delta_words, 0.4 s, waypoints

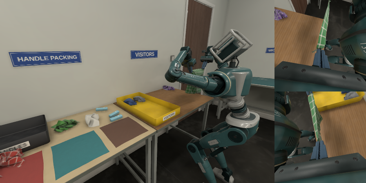R 650 161 1238, -43 84 -33, -62 0 79, 2. L 467 169 1090, 44 83 34, 61 0 -79, 2. Base. Camera 1287, -1 30 95, 100 2 0

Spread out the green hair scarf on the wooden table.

R right 2 down 1 away 2 open 3 L left 3 near 2 tipaway 0 open 3
